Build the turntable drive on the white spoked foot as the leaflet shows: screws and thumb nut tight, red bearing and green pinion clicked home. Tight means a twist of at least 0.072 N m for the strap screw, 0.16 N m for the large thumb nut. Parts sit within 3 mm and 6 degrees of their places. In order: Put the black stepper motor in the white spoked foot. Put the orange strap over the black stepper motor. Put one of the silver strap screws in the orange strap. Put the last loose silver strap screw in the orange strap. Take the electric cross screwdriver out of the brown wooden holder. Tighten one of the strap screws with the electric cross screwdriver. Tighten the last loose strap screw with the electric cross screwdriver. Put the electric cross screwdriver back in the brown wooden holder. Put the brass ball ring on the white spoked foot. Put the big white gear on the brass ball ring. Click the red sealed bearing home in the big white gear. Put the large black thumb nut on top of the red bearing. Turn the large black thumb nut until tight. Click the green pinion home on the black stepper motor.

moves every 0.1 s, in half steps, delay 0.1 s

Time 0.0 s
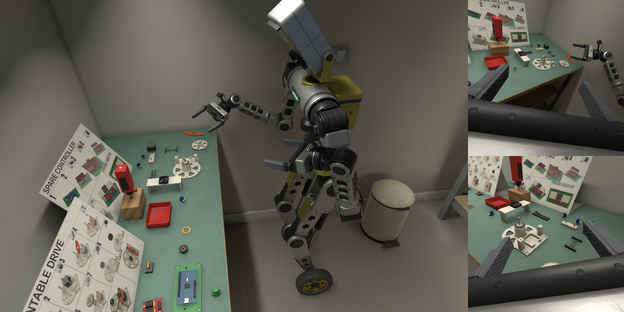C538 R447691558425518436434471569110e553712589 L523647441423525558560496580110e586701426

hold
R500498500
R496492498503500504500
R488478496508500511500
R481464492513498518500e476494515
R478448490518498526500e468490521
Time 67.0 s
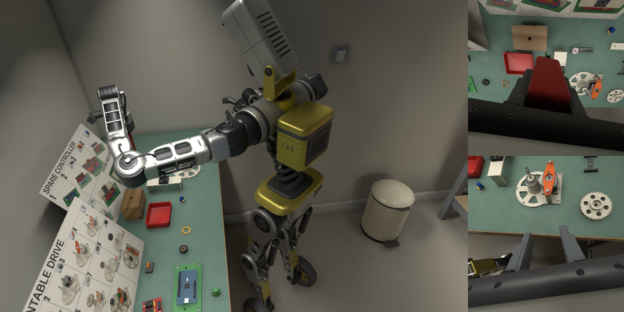C538 R473695539436573476465501594041e572665583 L393661473500600500514500599042e420633409

Re500494500 L538494586500536500500e482472559
L541498585500536500500e486470560
L539500584500536500500e487480566
L538504586502536501500e490488570
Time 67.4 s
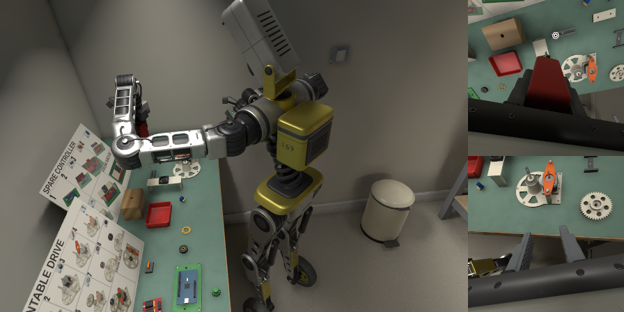C538 R472695539436573476465501594041e572665583 L402660491500600499540501592042e416627422

L538510586503536499500
L539514584501536498500
L539518584500536500500
L539520584500534500500
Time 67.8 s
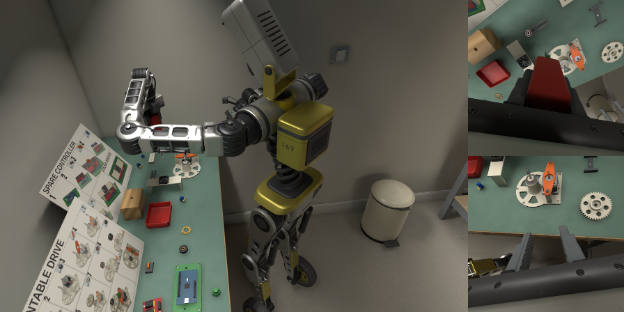C538 R472695539436573476465501594041e572665583 L410663510501600500564500577042e414626439

L535520578500532500500
L531520569502530501500
L520526547502520501500
L512530524500510500500
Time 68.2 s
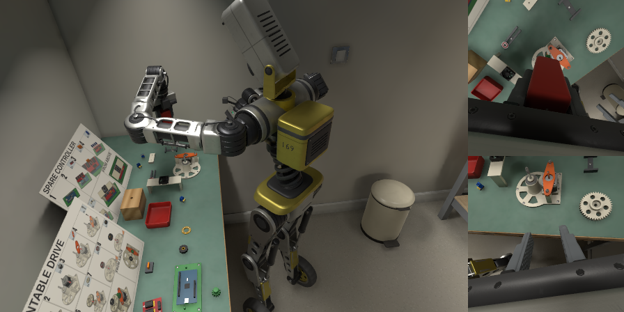C538 R473695539436573476465501594041e572665583 L417668526500600500580500560042e416628455

L504520509
hold
hold
hold
hold
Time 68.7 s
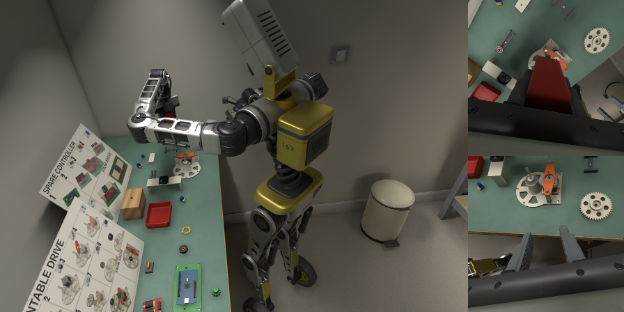C538 R472695539436573476465501594041e572665583 L418672528500600500581500558042e417630458

L500500500
L500506500502502501500
L501514498
L501518498
L500518500
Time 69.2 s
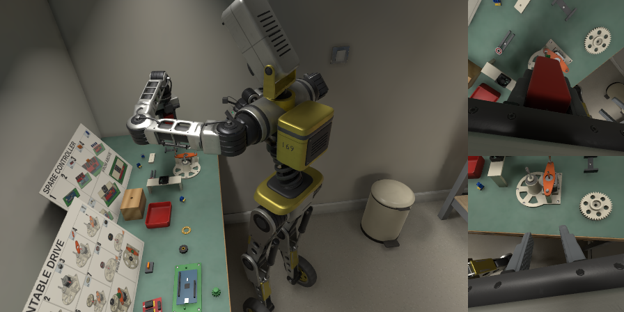C538 R473695539436573476465501594041e572665583 L418674528500600500582500558042e417630457

L500516500
L500516500500500500500
hold
L499516502
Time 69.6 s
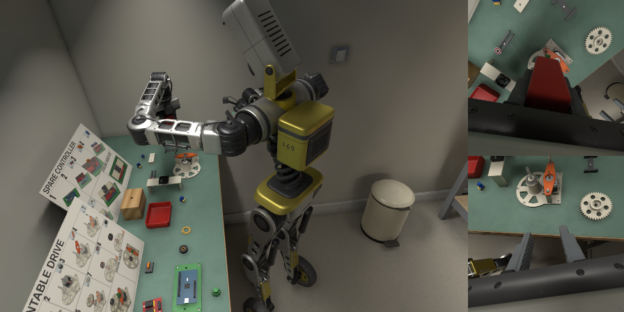C538 R473695539436573476465500594041e572665583 L418675528500600500582500558042e417631457

hold
hold
L500516500
hold
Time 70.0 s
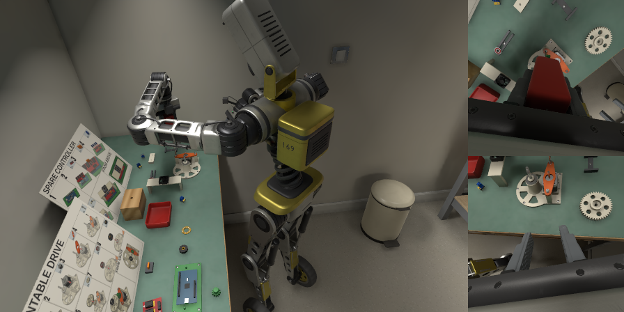C538 R473695539436573476465500594041e572665583 L418675528500600500582500558042e417631457

hold
hold
hold
L500516500
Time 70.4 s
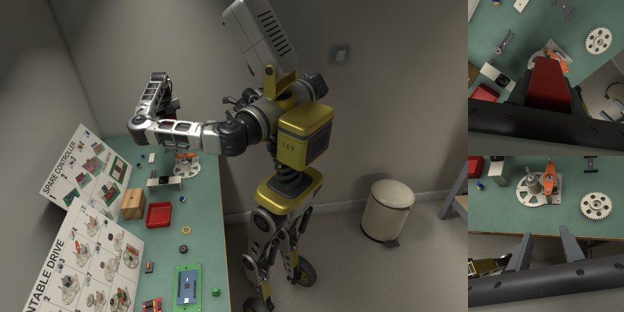C538 R473695539436573476465500594041e572665583 L419675528500600500582500558042e417631457

hold
hold
hold
hold
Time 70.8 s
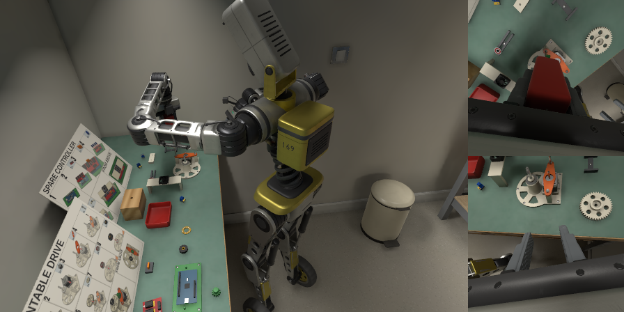C538 R473695539436573476465500594041e572665583 L419675528500600500582500558042e417631457

L499516502
hold
hold
hold
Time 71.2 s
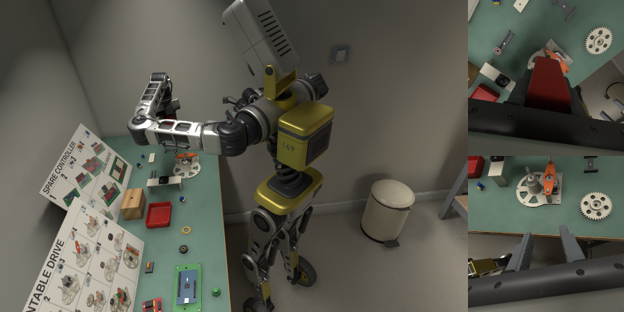C538 R473695539436573476465500594041e572665583 L418675528500600500582500558042e417631457

hold
hold
hold
hold
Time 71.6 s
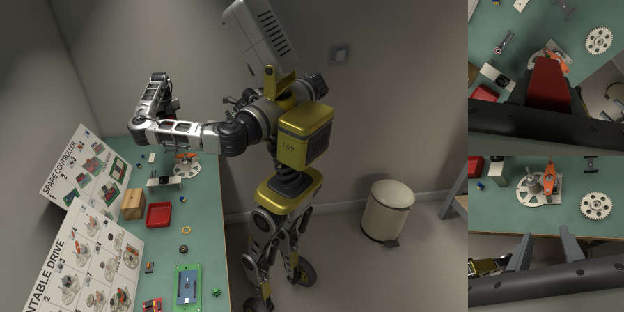C538 R473695539436573476465500594041e572665583 L418675528500600500582500558042e417631457

L500516500
hold
hold
hold
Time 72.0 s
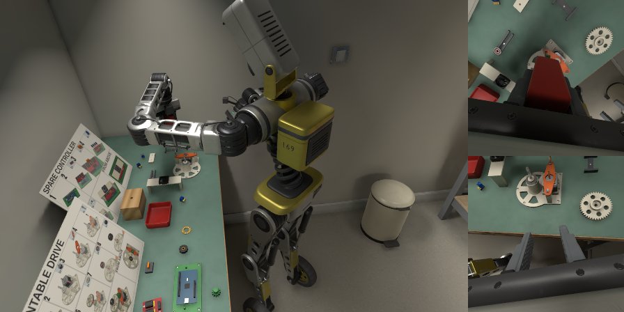C538 R473695539436573476465500594041e572665583 L419676528500600500582500558042e417631457

hold
hold
hold
L500514500
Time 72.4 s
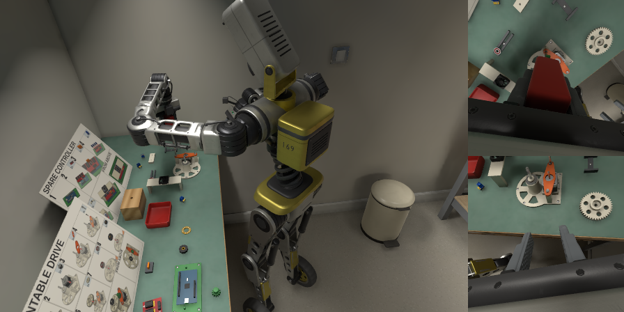C538 R473695539436573476465500594041e572665583 L418676528500600500581500558042e417632457

hold
L500516500
hold
hold
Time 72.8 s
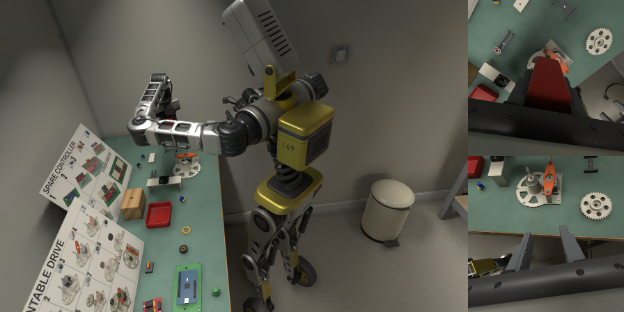C538 R473695539436573476465500594041e572665583 L418676528500600500581500559042e417632457

hold
hold
L502514501
hold
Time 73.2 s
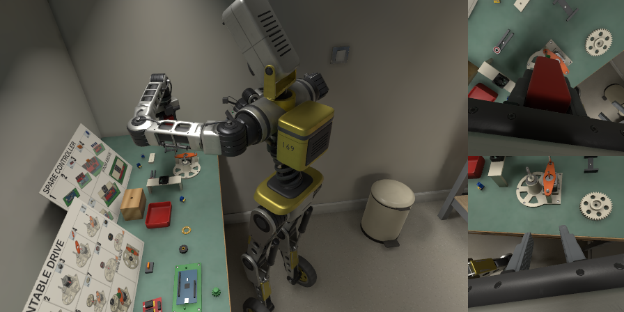C538 R473695539436573476465500594041e572665583 L418676528500600501580499560042e417632457

hold
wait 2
L504490502
L508468502
L528444503
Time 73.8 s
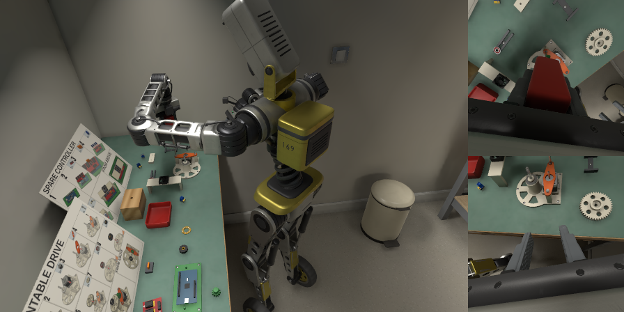C538 R473695539436573476465501594041e572665583 L418676528500600500581500559042e417632457

L552422505
L571452504500504500500
L576488507e506476514
L567514506e506482514
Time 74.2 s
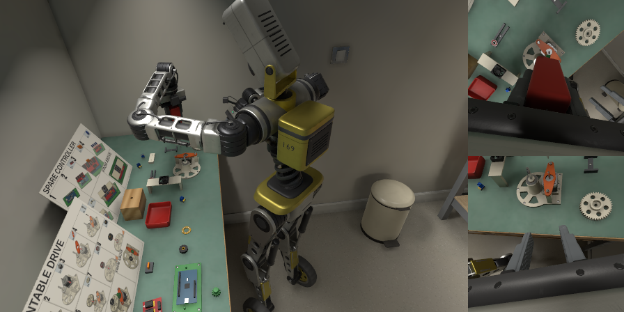C538 R473694539436573476465500594041e572665583 L428665529500600501582500557042e417627459

L556528505498500499500
L538536502
L515534501
L504522500
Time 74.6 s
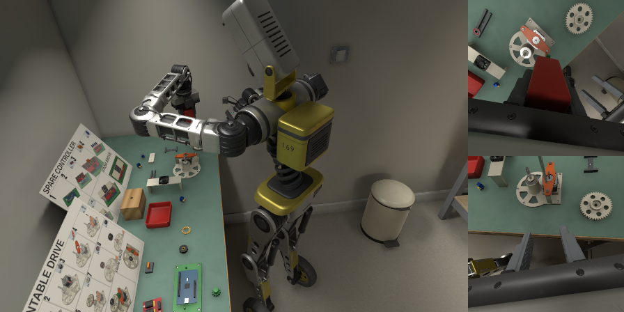C538 R473695539436573476465501594041e572665583 L440671530500600500583500556042e418626462

hold
hold
hold
hold
L500500500500498500500
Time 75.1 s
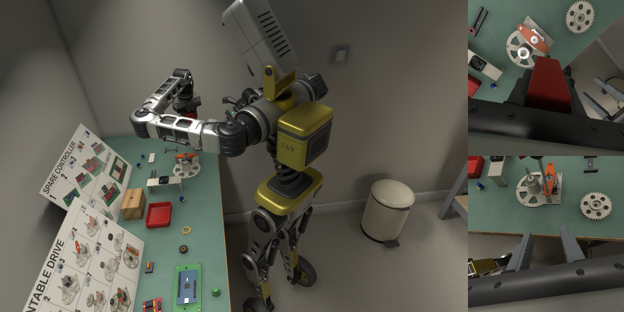C538 R473695539436573476465501594041e572665583 L441674530501600500583500556042e418628462

L500506500
L500514500502498501500
L500516500
L500516500
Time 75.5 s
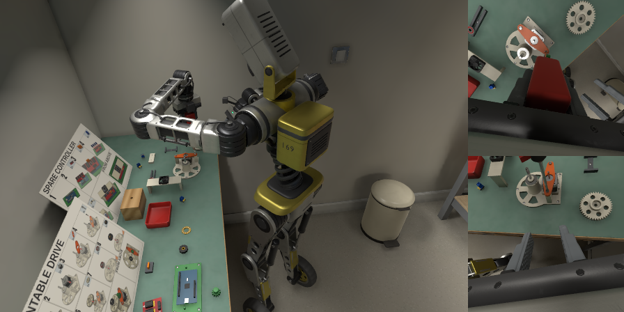C538 R473695539436573476465501594041e572665583 L441675530500600500582500557042e418629462

hold
hold
L499514502
hold
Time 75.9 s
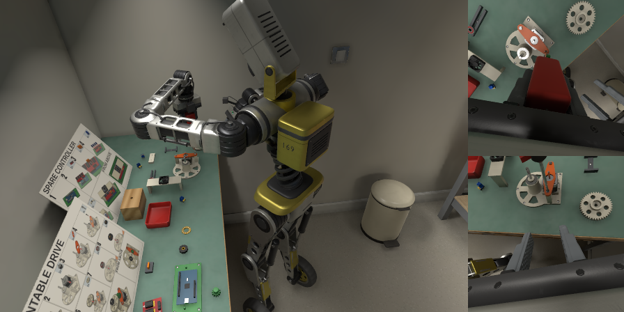C538 R473695539436573476465500594041e572665583 L441675530500600501582500558042e418629462

L500514500500500500500
hold
hold
hold
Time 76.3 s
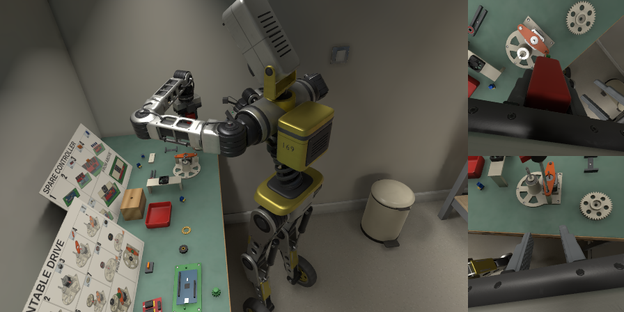C538 R473695539436573476465500594041e572665583 L441675530500600500582500558042e418629462

hold
hold
hold
L500514500
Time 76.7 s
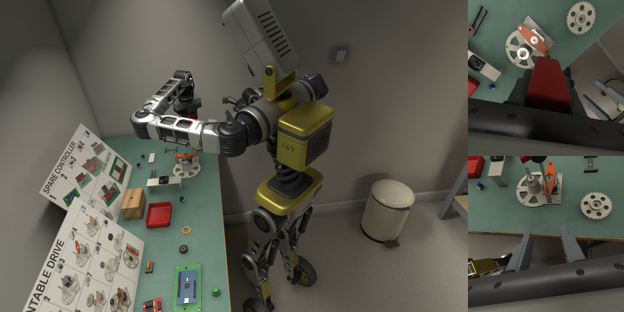C538 R473695539436573476465500594041e572665583 L441675530500600500582500558042e418629462

hold
hold
hold
hold
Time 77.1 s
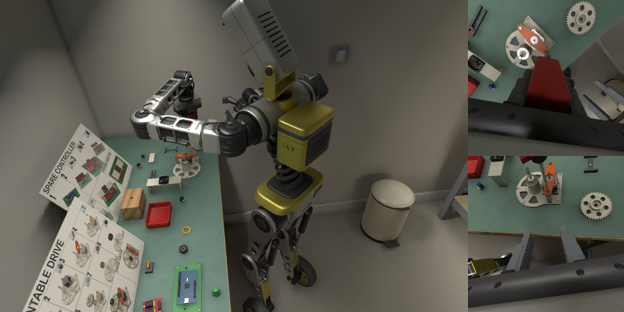C538 R473695539436573476465500594041e572665583 L441675530500600500582500558042e418629462

hold
L500514500
hold
hold
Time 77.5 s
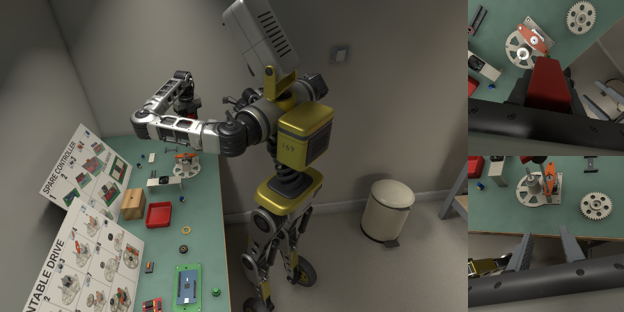C538 R473695539436573476465500594041e572665583 L441676530500600500582500558042e418629462

hold
hold
hold
L499514502
